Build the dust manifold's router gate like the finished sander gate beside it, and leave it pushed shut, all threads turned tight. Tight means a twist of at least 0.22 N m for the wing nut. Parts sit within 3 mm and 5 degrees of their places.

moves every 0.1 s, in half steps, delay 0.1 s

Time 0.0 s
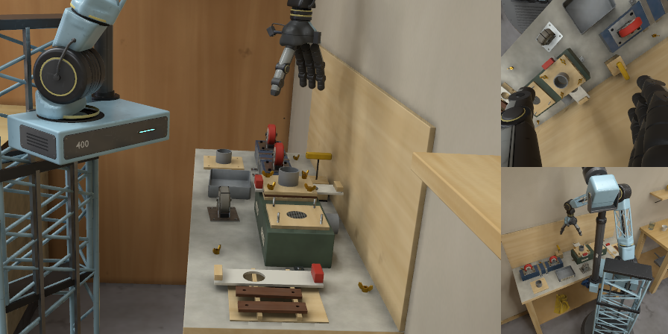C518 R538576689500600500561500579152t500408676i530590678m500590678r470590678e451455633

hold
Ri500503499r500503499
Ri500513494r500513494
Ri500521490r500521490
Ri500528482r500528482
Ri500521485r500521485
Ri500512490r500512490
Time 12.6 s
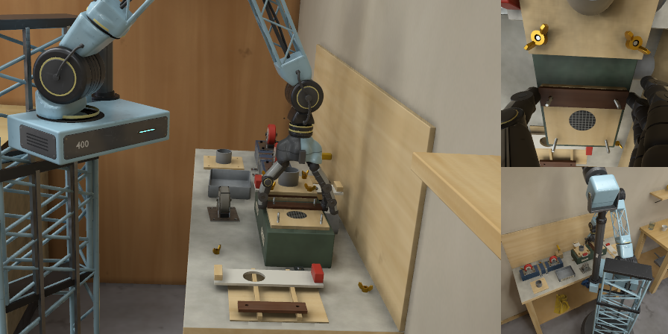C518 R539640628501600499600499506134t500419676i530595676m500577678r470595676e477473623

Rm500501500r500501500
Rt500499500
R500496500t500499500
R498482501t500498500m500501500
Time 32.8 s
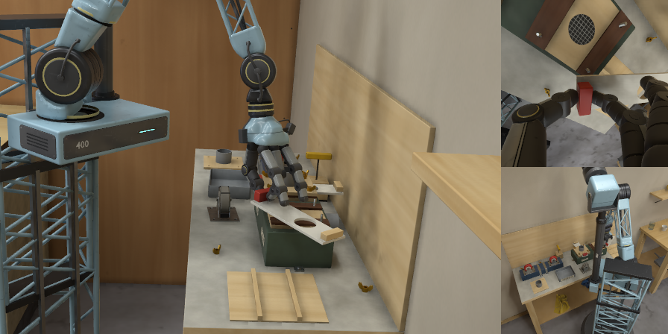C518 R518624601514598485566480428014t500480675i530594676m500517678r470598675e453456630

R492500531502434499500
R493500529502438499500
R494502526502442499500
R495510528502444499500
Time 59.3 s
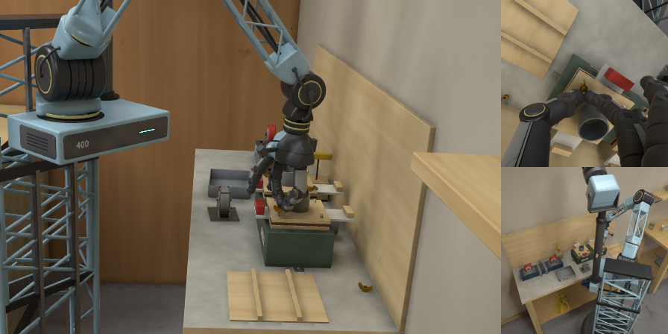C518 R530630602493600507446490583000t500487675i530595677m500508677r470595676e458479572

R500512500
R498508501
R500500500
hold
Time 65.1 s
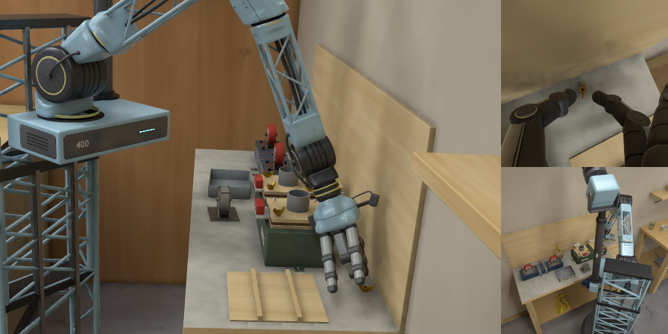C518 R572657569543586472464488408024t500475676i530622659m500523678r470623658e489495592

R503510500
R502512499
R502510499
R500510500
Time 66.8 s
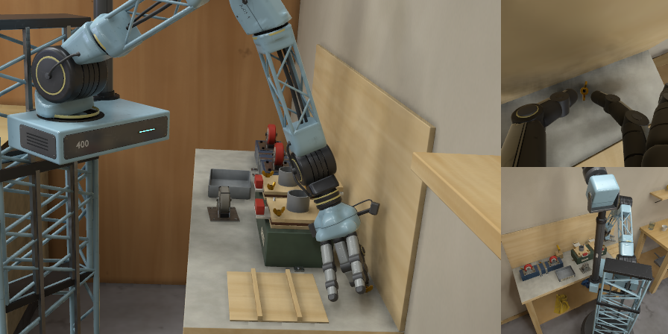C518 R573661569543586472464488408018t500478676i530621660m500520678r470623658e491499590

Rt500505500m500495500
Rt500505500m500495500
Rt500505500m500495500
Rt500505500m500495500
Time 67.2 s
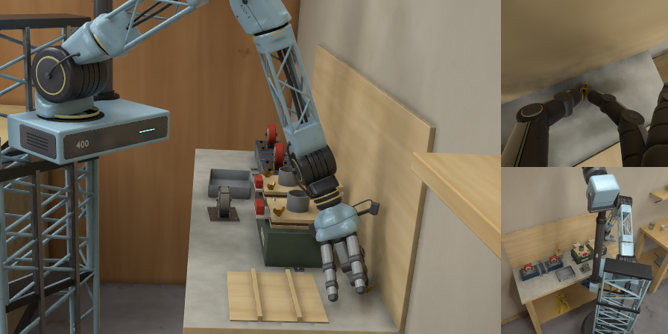C518 R573661569543586472464488408007t500483676i530621661m500514678r470623658e491499590

Rt500505500m500495500
Rt500505500m500495500
Rt500501499m500498499
R498494501t500504498i500502498m500492496r500499500
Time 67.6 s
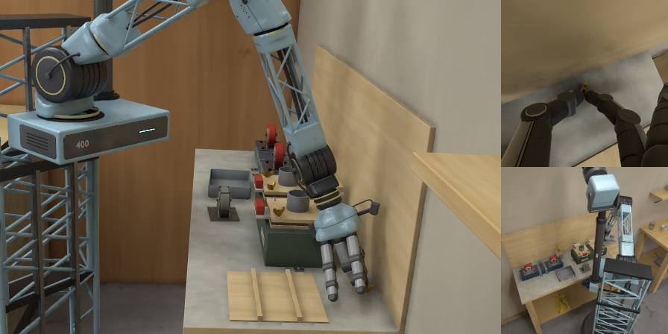C518 R573661569543586472464488408000t500487676i530621661m500511679r470623658e491499590

R498482501t500508496i500499501m500485493r500496503
R500464500t500511495i500495504m500482492r500492506
R498444501i500493506r500493506
R497420505500502500500t500511495i500492506r500495504
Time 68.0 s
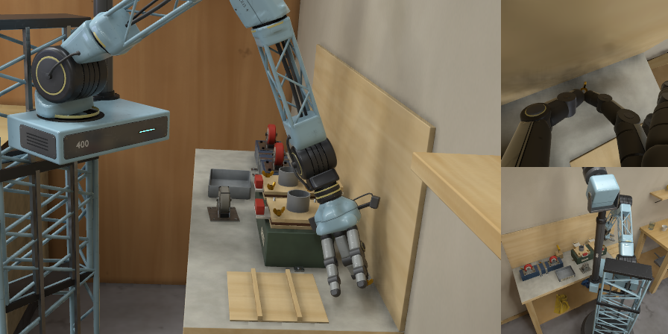C518 R573656569543586472464488408000t500488675i530617663m500509678r470613666e490496592

R490406513i500493505r500497502
R484408524500504500500i500495503
R480420533500506500500r500497502e467438591
R472432547500510500500e463444577
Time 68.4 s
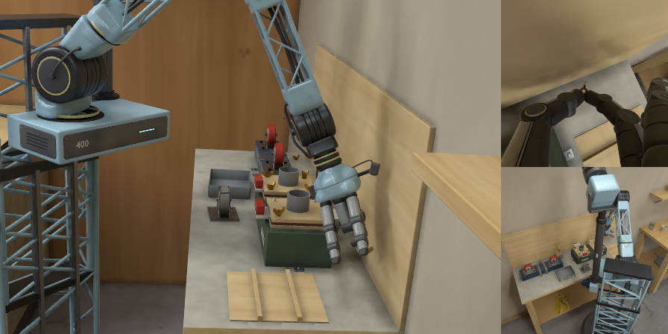C518 R571638573543586472462489408000t500488675i530606672m500509678r470609670e483482606

R458444570498514501500i500503498r500497502e457448566
R445460592500516503500e458456562
R439482605500518503500
R440498602498518501500
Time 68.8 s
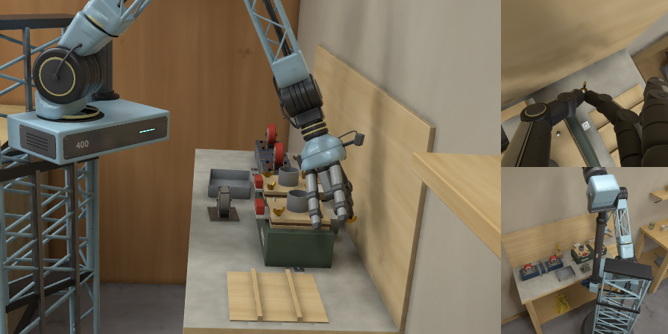C518 R562626589540586468453489412000t500488675i530603673m500509678r470607671e474470620

R443506593498518501500
R454508576500514500500
R469516550501510502500
R485518526
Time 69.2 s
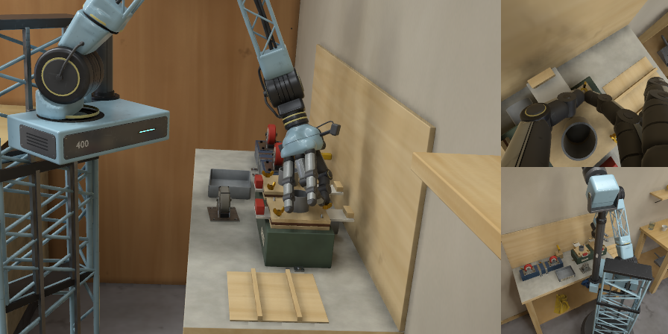C518 R551627606537585463443489418000t500488675i530604673m500509678r470606671e470467631

R495512510
hold
hold
hold
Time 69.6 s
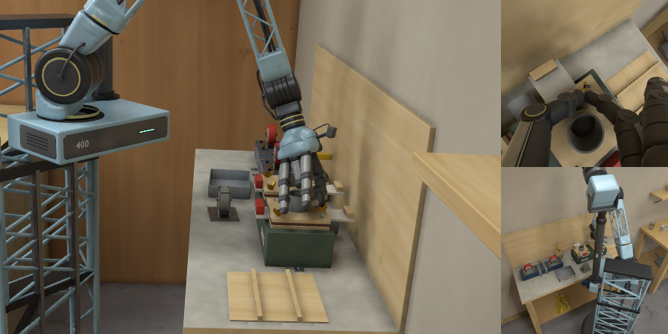C518 R550629609535586463442489419000t500488675i530604673m500509678r470606671e472468632

hold
hold
R499500496497496500500
R499500490497494500500
R500500487499492498500
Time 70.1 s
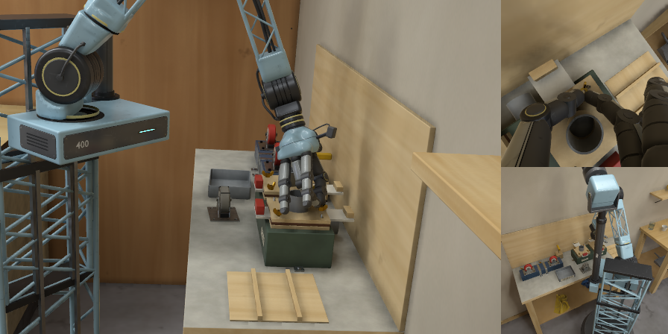C518 R550629608536586463444488418000t500488675i530604673m500509678r470606671e472468632

R500500487499492498500
R501502489497490500500
R502502490496490498500
R499504490497492497500
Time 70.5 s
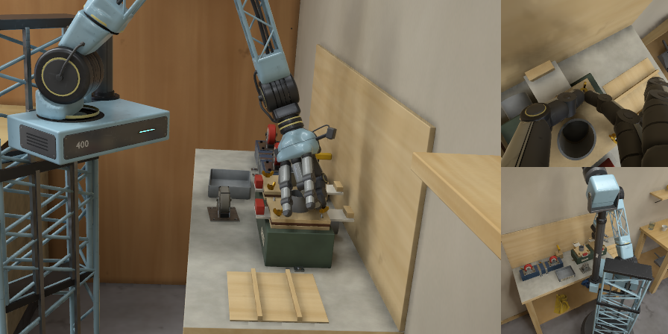C518 R550630606539585464449487415000t500488675i530604673m500509678r470606671e472468631

R499506493499496498500
R499508496500498500500
R502510499
R500512500
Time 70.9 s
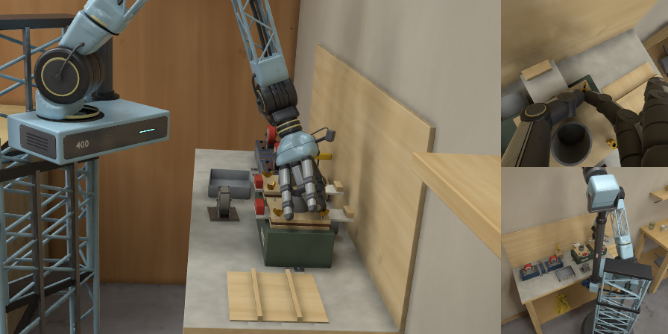C518 R550631604541584464452487413000t500488675i530604673m500509678r470606671e472468629

R500510500
R500500500
hold
hold
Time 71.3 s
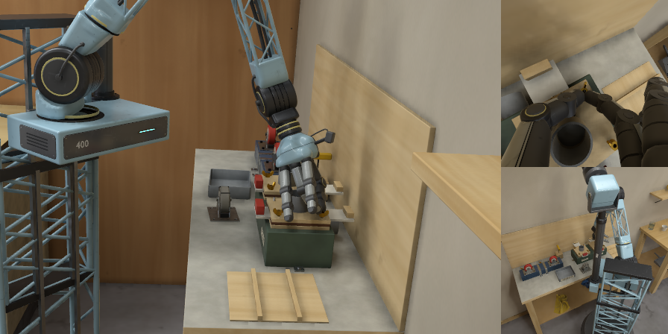C518 R550632604541584464452487414000t500488675i530604673m500509678r470606671e473469629

hold
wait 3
Re502500517
Re502500530
Re501500536
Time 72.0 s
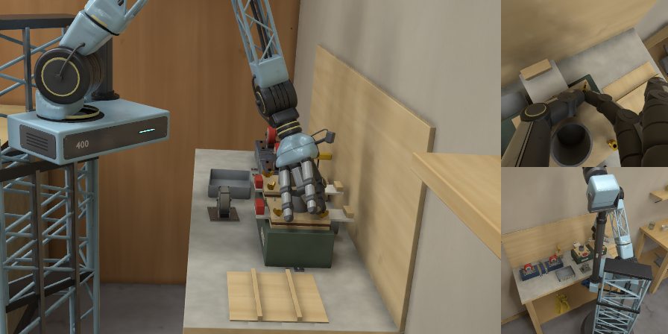C518 R550632604541584464452487413000t500488675i530604673m500509678r470606671e473469630

Re501502536
Re501502536
Re503502534
Re503504534
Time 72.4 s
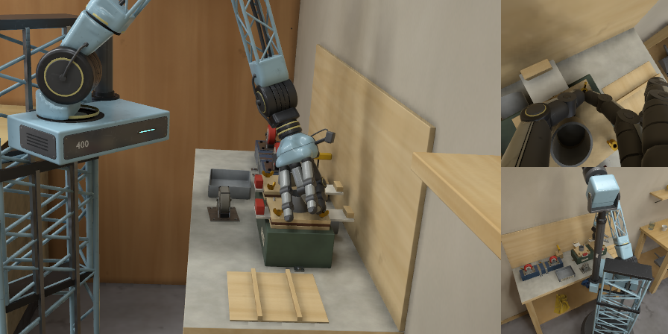C518 R550632604541584464452487413000t500488675i530604673m500509678r470606671e473469637

Re503504534
Re502504533
Re502506533
Re500506531
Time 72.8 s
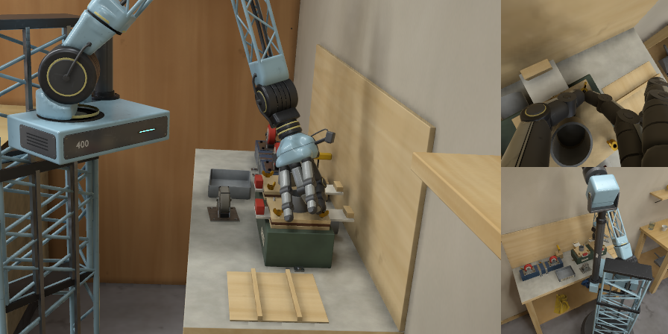C518 R550632604541584464452487413000t500488675i530604673m500509678r470606671e474470644

Re502506530
Re502506527
Re502506527
hold
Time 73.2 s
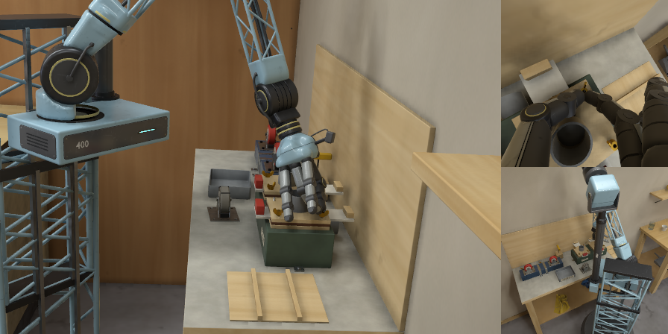C518 R550632604541584464452487413000t500488675i530604673m500509678r470606671e474471651

Re503506521
hold
Re502506524
hold
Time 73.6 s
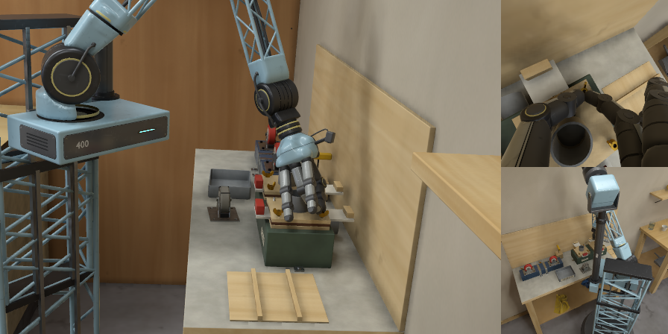C518 R550632604541584464452487413000t500488675i530604673m500509678r470606671e474471655

Re501506520
hold
Re500506518
hold
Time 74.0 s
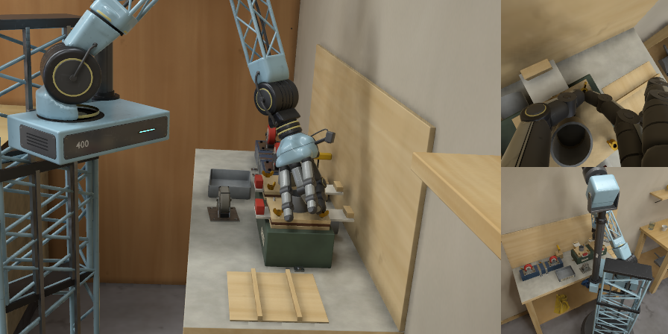C518 R550632604541584464452487413000t500488675i530604673m500509678r470606671e474472659

Re500504516
Rt500507497i500502498m500489495
R500498500t500502499i500501500m500497499
Rt500499500m500501500
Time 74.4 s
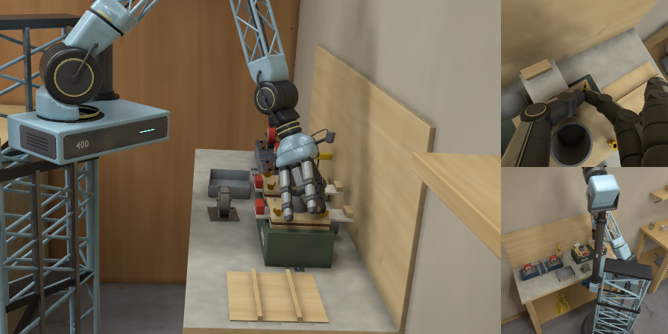C518 R550632604541584464452487413000t500488675i530603673m500509678r470606671e474473662

Ri500502499
R500494500t500499500
R500478500t500499500i500499501m500501500
R498456501500498500500t500496500i500501500m500504500r500501499
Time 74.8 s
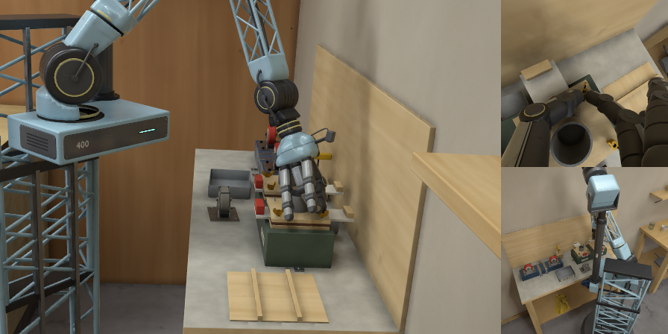C518 R550631604541584464452487413001t500486675i530605672m500511678r470606671e474473662

R495430507498496501500t500492500i500509494m500508500r500508494
R492414515498492501500t500489500i500508494m500511500r500513490
R481412543495476504500t500487500i500514490m500512500r500512491
R468420570494458508500t500487500i500510492m500513500r500511491
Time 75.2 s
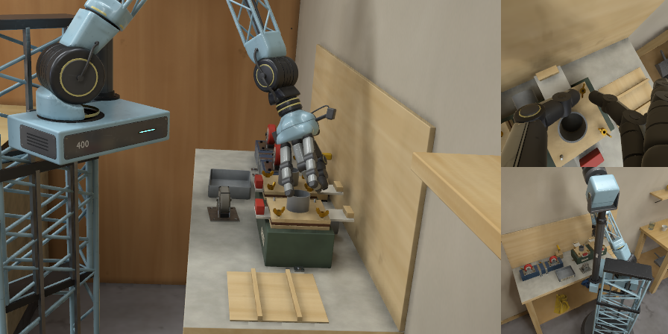C518 R549616607542584466456486411016t500479675i530611668m500519678r470614665e463467669

R456444593493444511500t500487500m500512500r500508494
R450470608492438512500t500487500i500505496m500512500
R450490614490434513500t500487500i500505496m500512500
R450498617490432513500t500487500i500505496m500512500r500501499
